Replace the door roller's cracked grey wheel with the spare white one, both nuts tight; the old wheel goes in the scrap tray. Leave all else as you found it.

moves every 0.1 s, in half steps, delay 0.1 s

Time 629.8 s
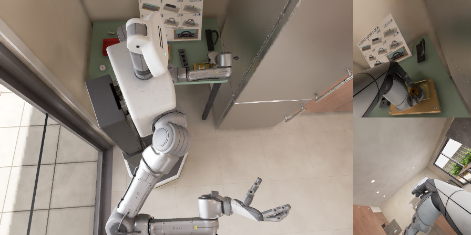C570 R588700253579487560552463423104t509490633i525612635m507613635r489613631e453730229 L567802459500600500542500409008t516466633i517433636m507451567r489454560e493769418

L500498500t500501500i500499500
L500498500500508500500
L498498500500546500500t500501500i500500499
L498500502500588500500t500501500
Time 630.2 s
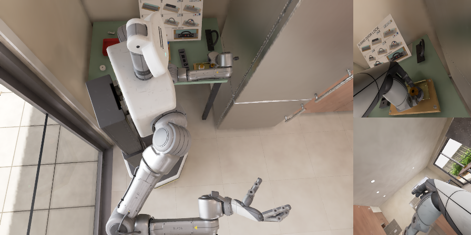C570 R588700253579486560552463423104t509490633i525612635m507613635r489613631e453730229 L567802458500600500540500408011t516468633i517430636m507451567r489454560e493769418

L495500503500610500500t499504500i500498500
L496498501498616498500i500497500e389504590
L496498501498616498500i500497500
L498500502498616500500i500498500m500501505r500502505e404470617
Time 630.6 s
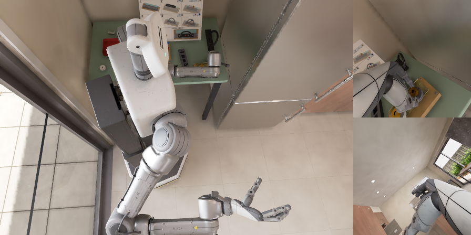C570 R588700253579486560552463423104t509490633i525612635m507613635r489613631e453730229 L567802458499600501460500408016t515471633i517427636m507451567r489454560e469771437

L498498502498616500500t500501501m500502508
L498498502496616497500m500502508r500501507
L498498502496614497500i499500500m499500507r500501506e457408643
L498496502496616499500t500501500m499500505r500501506
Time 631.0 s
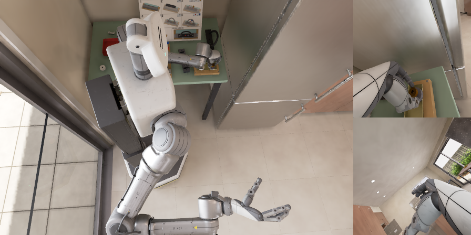C570 R588700253579486560552463423104t509490633i525612635m507613635r489613631e453730228 L567802458499600501409499459016t515472634i517426636m507453575r489456565e457763456

L499496504496616499500m500500502
L499496506496614499500m500500502e548364618
L499496506496610499500
L499494506496610501500e588408552
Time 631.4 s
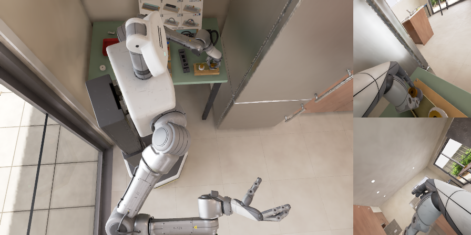C570 R588700253579486560552463423104t509490633i525612635m507613635r489613631e453730229 L567803458499600502409499541017t515473634i516425636m507454579r489457571e460738484

L501492504498610502500
L502490498496608501500
L502490498496574501500
L502492498496532501500
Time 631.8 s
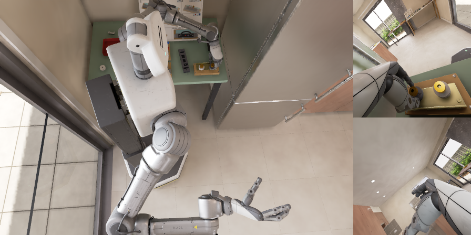C570 R588700253579487560552463423104t509490633i525612635m507613635r489613631e453730229 L566803459501600501464499593017t515473634i516425636m507454580r489457571e478724490

hold
hold
Lt500499500i500502500
Lt501495500i500506500
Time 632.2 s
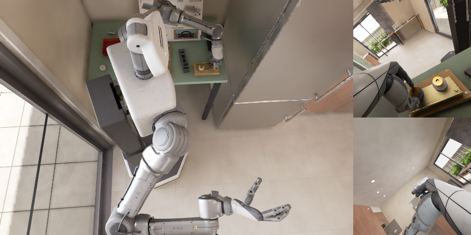C570 R588700253579486560552463423104t509490633i525612635m507613635r489613631e453729228 L567802458500600500478501598017t515473634i516425636m507454580r489457571e483724489

L500498500502498500500
Lt501496500i500506500
Lt501496500i501506500
Lt500501500i500502500
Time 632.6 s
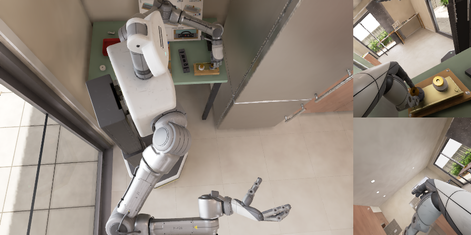C570 R588700253579487560552463423104t509490633i525612635m507613635r489613631e453730229 L567802459500600500477500597011t515469634i516431636m507453580r489457571e483724489

Lt500493498i501508497m500500499r500500499
L498500500500492500500t501485495i502516494m500500497r500500497
L498500500500452500500t502480493i503520492m500500496
L496500501500412500500t501480494i503519493r500500497
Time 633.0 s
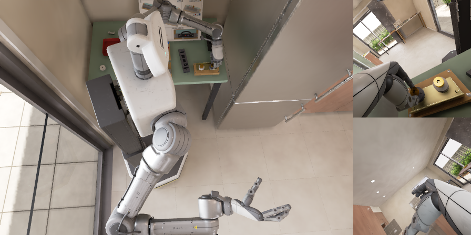C570 R588700253579487560552463423104t509490633i525612635m507613635r489613631e453730229 L567802458500600500471499596009t516468634i517434635m507453578r489456569e482724489

L494498501500392498500t502480494i503518494m500500497r500500497e401534497
L494498499500388498500t501481495m500500497r500500497e398574466
L496498497501388496500t501482494m500500497r500500497
L499500496501386496500t501482494i503519493m500500497r500499497e430626402
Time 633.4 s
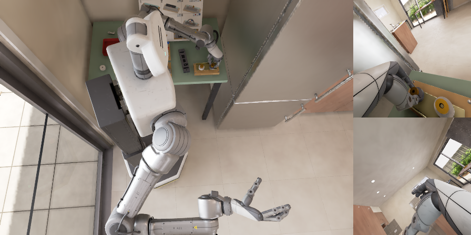C570 R588700253579487560552463423104t509490633i525612635m507613635r489613631e453729228 L567802459498600500413499550008t516467634i517433635m507453574r489456566e465731488

L499498496501384496500t501482494m500500497r500499497
L498498498502382498500t501481494m500500497r500499497
L498498498502382498500t501481494m500500497
L496498497502382498500t501481494m500499497r500499498
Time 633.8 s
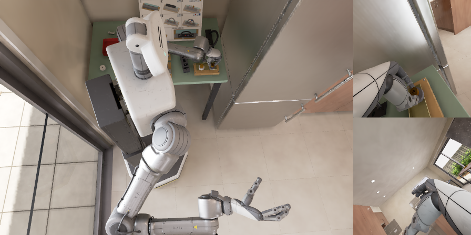C570 R588699253579487560552463423104t509490633i525612635m507613635r489613631e453730229 L567802459500600499405499469008t516468634i517434635m507453571r489455562e455756465

L498498498504384501500t501481494
L499500496504384503500t501481494m500499498r500498499e589544376
L499500496502384502500t501481494e598520404
L499498496502382500500t501481494
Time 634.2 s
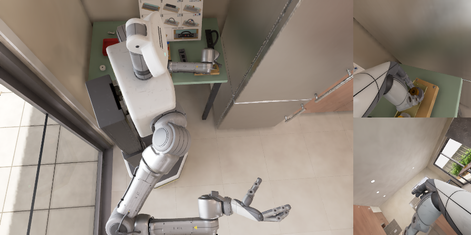C570 R588700253579487560552463423104t509490633i525612635m507613635r489613631e453730229 L567802459501600499459499409008t516467634i517434635m507452568r489454560e467771437

L500498498502382502500t501481494e616492417
L501498496502388502500t501481494
L501496496502426502500t501481494e581480445
L501494496502470502500t501482494
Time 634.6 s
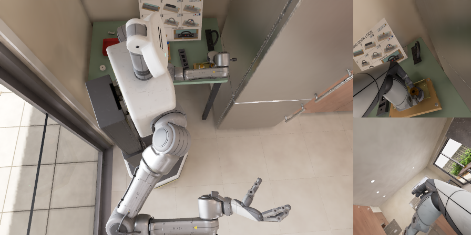C570 R588700253579487560552463423104t509490633i525612635m507613635r489613631e453730229 L567802459501600500540499408008t516466634i516433635m507452567r489453560e492769418

L498490500t501483494
L498490500t501483494
Lt501485495i503517494
Lt500491498i502511497
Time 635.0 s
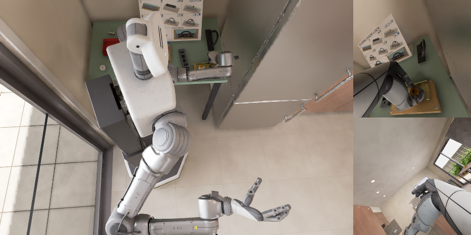C570 R588700253579486560552463423104t509490633i525612635m507613635r489613631e453730229 L567801458501600500542500409008t516467633i517433635m507452567r489453560e494769417

Lt500493499i502509498
L498498502t500493498
Lt500491498i501508498
Lt500491498
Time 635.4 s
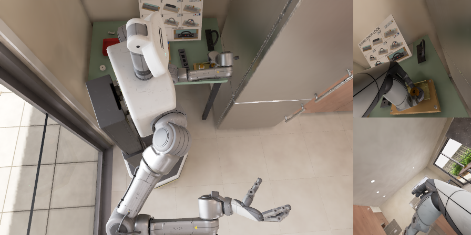C570 R588700253579487560552463423104t509490633i525612635m507613635r489613631e453730229 L567801458500600500542500409009t515468634i517433635m507452567r489453560e494769417

Lt500491498
L498498502
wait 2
L492484509500504500500
L484468520500510500500
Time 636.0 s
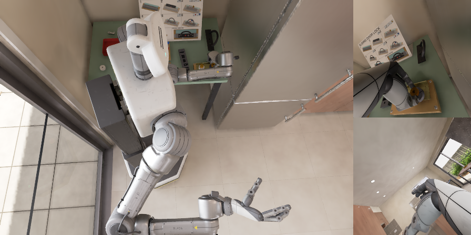C570 R588700253579487560552463423104t509490633i525612635m507613635r489613631e453730229 L567800459500600500542500409009t515468634i517433635m507452567r489453560e494769418

L469464539500522500500
L455472561500532500500
L441484579500540500500t501489497i501510497
L434496588500544500500t501487496i501512496e402508572
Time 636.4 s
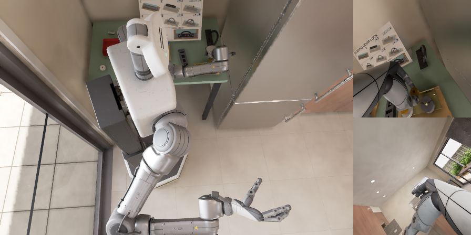C570 R588700253579486560552463423104t509490633i525612635m507613635r489613631e453730229 L560794468500600500525500403009t515468634i517433635m507452567r489453560e482771427

L436516584500546500500t502485496i502514496e394502571
L446534574500546500500t502484495i503516494e396496559
L460550556500540500500t502482495i503518494e410494541
L473560536500532498500t502481494i503519493e428494526
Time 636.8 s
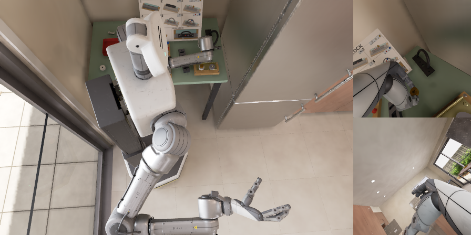C570 R588700253579486560552463423104t509490633i525612635m507613635r489613631e453730228 L548799485499600500492500400009t516468634i517434635m507452567r489453560e462770440

L485560518500522498500t502481494
L490552508500512498500t502481494
L495540503t502481494
L498528502t502481494
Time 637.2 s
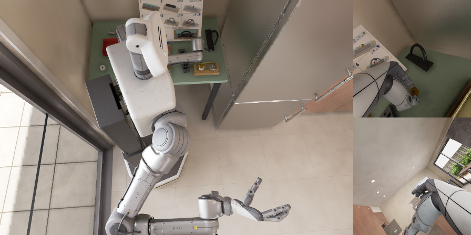C570 R588700253579486560552463423104t509490633i525612635m507613635r489613631e453730229 L545809488500600500478500402008t516467634i517434635m507452567r489453560e455770441

L498516500t502484495i502515495
Lt501490497i501509497
L498502500t501492498i500507498
Lt501492498
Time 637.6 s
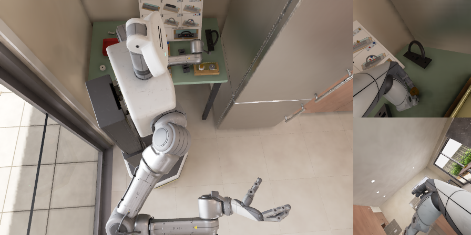C570 R588700253579486560552463423104t509490633i525612635m507613635r489613631e453730229 L545813488500600500478500402009t516468634i517434635m507452567r489453560e455770440

Lt501490498i501509498
Lt502488497i502511497
Lt501490498i501509498
Lt500497499i500503499
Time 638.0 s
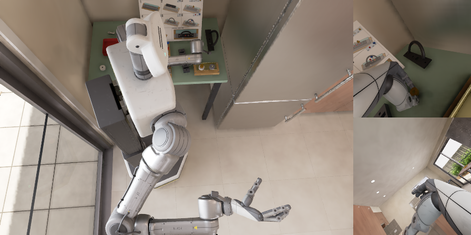C570 R588700253579486560552463423104t509490633i525612635m507613635r489613631e453730229 L545813488500600500478500402009t515468634i517434635m507452567r489453560e455770440

Lt500501500i500499500
Li500499500
L498498502t500501500i500498500
L500478500
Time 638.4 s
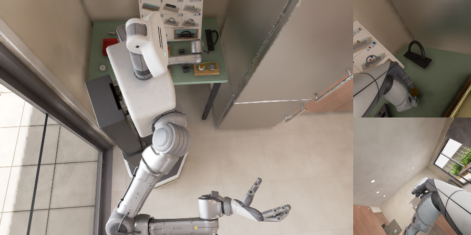C570 R588700253579486560552463423104t509490633i525612635m507613635r489613631e453730229 L545813488500600500478500402011t515470634i517433635m507452567r489453560e455770440

L503452496498502498500t500503500i500496500
L506426487494514489500t499506500i499492500m500501503r500501503e487492518
L515414474487526479500t498509500i499489500m500501504r500503506e472490521
L529426450483536471500t499510500i500489500m500501506r500503507e469494513
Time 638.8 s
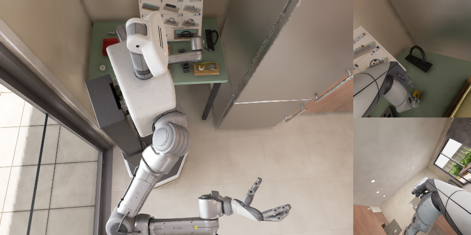C570 R588700253579487560552463423104t509490633i525612635m507613635r489613631e453730229 L547804487503600498474499403016t515473634i517428635m507452568r489453561e454770442

L545448431482540466500t499506500i500493500m500500507r500502507
L555474420482540466500m500500507r500501505
L557496419483536471500m500500506
L551520428484534473500r500500502
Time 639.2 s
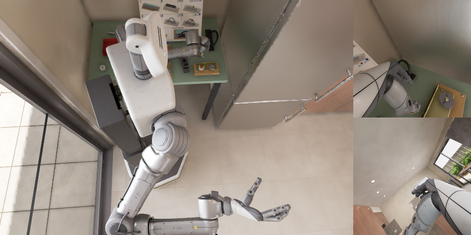C570 R588700253579486560552463423104t509490633i525612635m507613635r489613631e453730229 L556793474522596483449497414030t513482634i516418635m507453576r489457569e449769442

L541538442486530475500
L525550462487522479500
L512552478492512486500
L504544491495506493500
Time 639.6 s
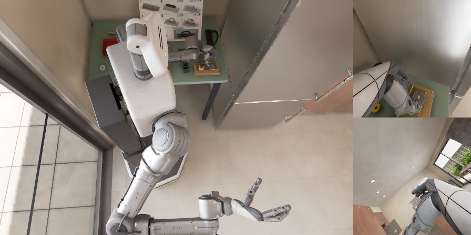C570 R588700253579486560552463423104t509490633i525612635m507613635r489613631e453730229 L565799461532589469432499427030t513482634i516417635m507453580r489457571e446770439

L501534496
L500520500
L500510500
hold
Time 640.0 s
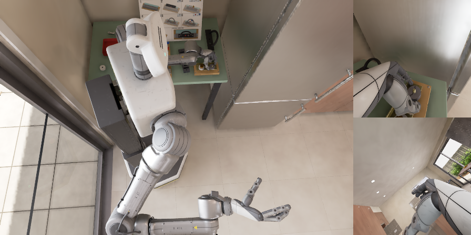C570 R588700253579487560552463423104t509490633i525612635m507613635r489613631e453730229 L566806459534588466430500429030t513482634i516417635m507453580r489457571e446771438

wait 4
L498502500
hold
Li500499500
L500502500500500500500
hold
Lt501496500i500503500
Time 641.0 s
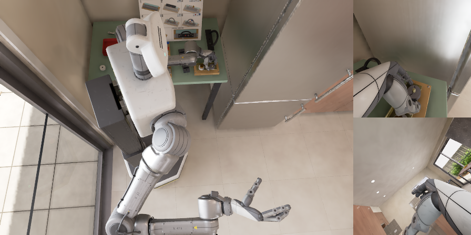C570 R588700253579486560552463423104t509490633i525612635m507613635r489613631e453730229 L566807459535587466430500429030t513482634i516417635m507453580r489457571e446771437

Lt501495500i500505500
Lt501495500
Lt501496500i500505500
Lt501496500i500505500
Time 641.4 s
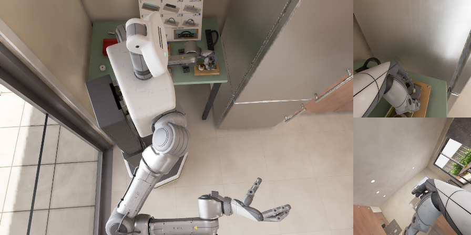C570 R588700253579486560552463423104t509490633i525612635m507613635r489613631e453730229 L566807459534588466430500429023t514477634i516422635m507453580r489457571e446771437

L498498500500498500500t501496500
Lt500499500i500505500
Lt500497499i500503499
Lt501492498i501508498m500500498r500500498
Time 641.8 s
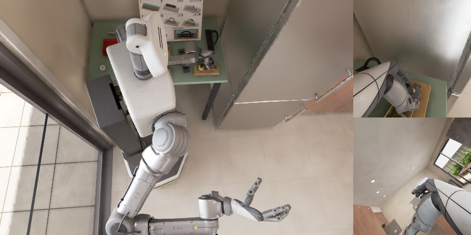C570 R588700253579486560552463423104t509490633i525612635m507613635r489613631e453730229 L566807459535588466430500428020t514476634i516425636m507453580r489457571e446771436

Lt501485497i501512497m500500496r500500497
Lt501485497i502513497r500500497
Lt501486497i502514497m500500497r500500497
Lt501486497m500500497r500500497
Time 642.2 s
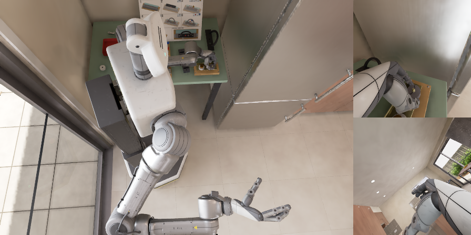C570 R588700253579486560552463423104t509490633i525612635m507613635r489613631e453730229 L566807459535588466430500428018t515474634i517425635m507453576r489457568e446771436

L498486502t501486497m500500497r500500497
L498464502t501486497m500500497r500500497
L489440502500492500500t501486497m500500497r500499497e496496509
L477422504500480500500t501486497m500500497r500499497
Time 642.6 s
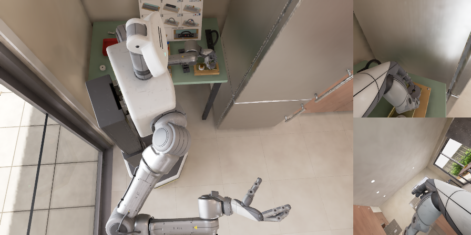C570 R588700253579486560552463423104t509490633i525612635m507613635r489613631e453730229 L566802459535588467431500428018t515474634i517426635m507453572r489457565e446771437

L452420508498466500500t501486497m500500497r500499497
L425434513498452500500t501486497m500499497r500499498
L403458517500448500500t501486497
L393480520500448500500t501486497m500499499r500498499e446506413
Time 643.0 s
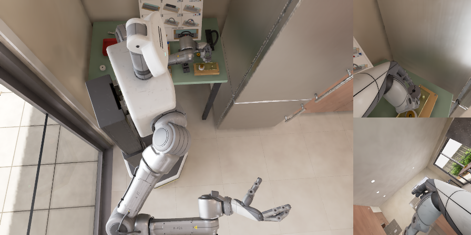C570 R588700253579486560552463423104t509490633i525612635m507613635r489613631e453730229 L552787462544587479457500410019t515474634i517426635m507452568r489455561e440773425

L386494523500448502500t501486497e432494439
L386500523500448502500t501486497e430488447
L386500523502448500500t501486497e430484459
L388500523500448500500t501486497e430480469
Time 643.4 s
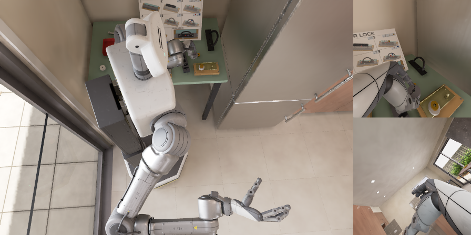C570 R588700253579486560552463423104t509490633i525612635m507613635r489613631e453730229 L532786467548587494488500401019t515474634i517426635m507452568r489453560e429772415

L388498523500450502500t501486497e438478471
L388498523500450502500t501486497e444478472
L390500523500448502500t501486497e448478473
L390500523500448500500t501486497e460482464
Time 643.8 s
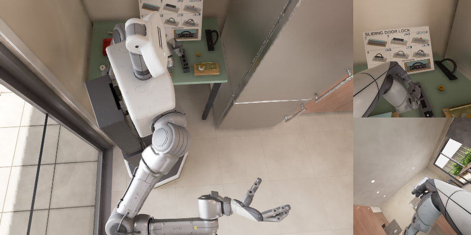C570 R588700253579486560552463423104t509490633i525612635m507613635r489613631e453730229 L506785473547587514529499404019t515474634i517426635m507452568r489453560e413766407

L390500523500448502500t501486497e460480475
L390500523500448502500t501486497e466482474
L392500526502448502500t501486497e469480482
L392502526502448502500t501486497e470482489
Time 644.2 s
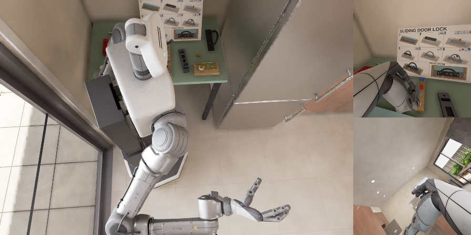C570 R588700253579486560552463423104t509490633i525612635m507613635r489613631e453730229 L485784477540587528558499419019t515474634i517426635m507452568r489453560e406763403

L392502526500448502500t501486497e481488482
L392502526500448502500t501486497e507502461
L392504524500446502500t501486497
L392504524500446502500t501486497
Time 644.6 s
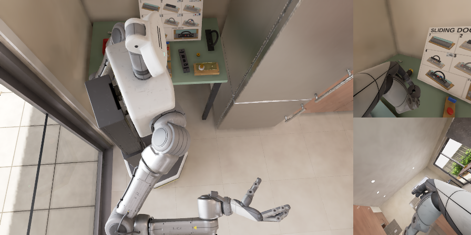C570 R588700253579486560552463423104t509490633i525612635m507613635r489613631e453730229 L459785484525587542586499449019t515474634i517426635m507452568r489453560e404761395

L394504526500446502500t501486497e517508487
L392506526500446502500t501486497e514510500
L394506528500446502500t501486497e515512509
L392506528500446502500t501486497e518512515
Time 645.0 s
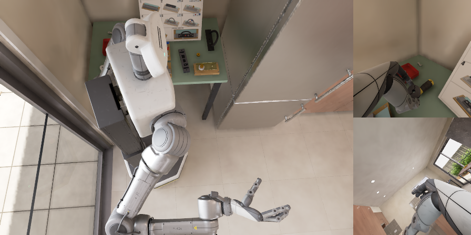C570 R588700253579486560552463423104t509490633i525612635m507613635r489613631e453730229 L439785488510587548598499480019t515474634i517426635m507452568r489453560e406762394

L394506528500446502500t501486497e516510523
L394506528500446502500t501486497e514512533
L395506528500448502500t501486497e513512541
L397506529498448502500t501486497e512510547
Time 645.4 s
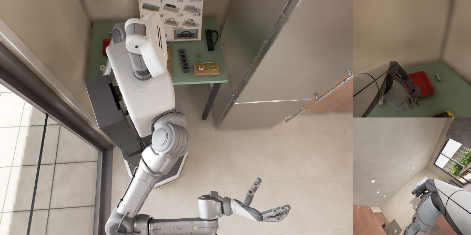C570 R588700253579486560552463423104t509490633i525612635m507613635r489613631e453730229 L416786494492587548598499518019t515474634i517426635m507452568r489453560e409764398

L408516524498450502500t501486497e514508547
L423532521500454502500t501486497e517508544
L442546516500462502500t501486497
L464552510500474500500t501486497
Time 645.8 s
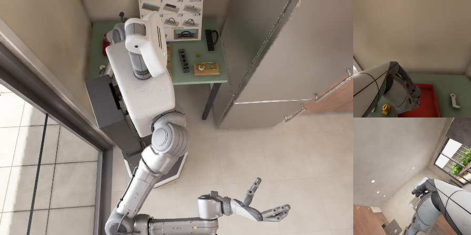C570 R588699253579486560552463423104t509490633i525612635m507613635r489613631e453730228 L397791498476588542587500549019t515474634i517426635m507452568r489453560e411766407

L481550507500484500500t501486497
L493542503t501486497
L498528500t501486497
L502514498t501486497
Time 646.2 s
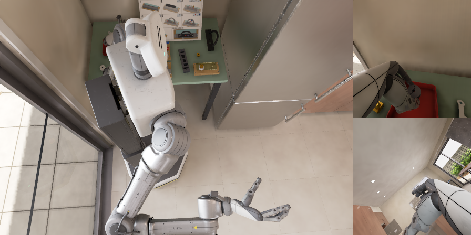C570 R588699253579486560552463423104t509490633i525612635m507613635r489613631e453730229 L393800499472588539582500558019t515474634i517426635m507452568r489453560e415767410

L502504500t501486497
Lt501486497
Lt501486497
Lt501486497
hold
hold
hold
L502500500
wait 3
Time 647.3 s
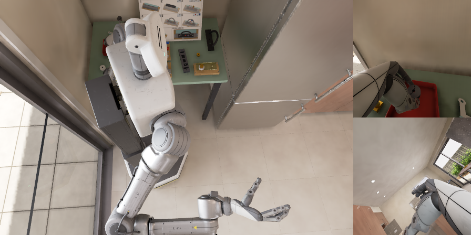C570 R588699253579486560552463423104t509490633i525612635m507613635r489613631e453730229 L393801499472588540582500558019t515474634i517426635m507452568r489453560e416768410

L502518500
L502538500e503502496
L502542500e503502496
L500536500e504502499
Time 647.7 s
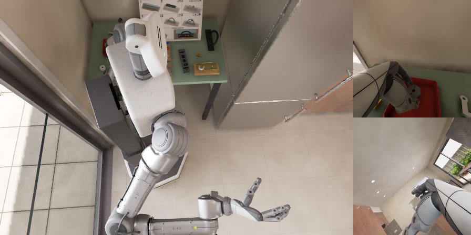C570 R588700253579486560552463423104t509490633i525612635m507613635r489613631e453730229 L394807499472588540582500558019t515474634i517426635m507452568r489453560e416768409

L502530500e506502499
L502522500
L500512500
hold
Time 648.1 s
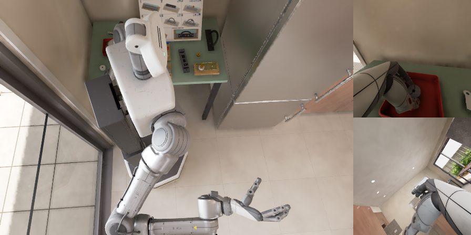C570 R588699253579486560552463423104t509490633i525612635m507613635r489613631e453730229 L394812499472587540582500558019t515474634i517426635m507452568r489453560e417768409

hold
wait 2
L502502502e541516497
Le584530495
Le606534496
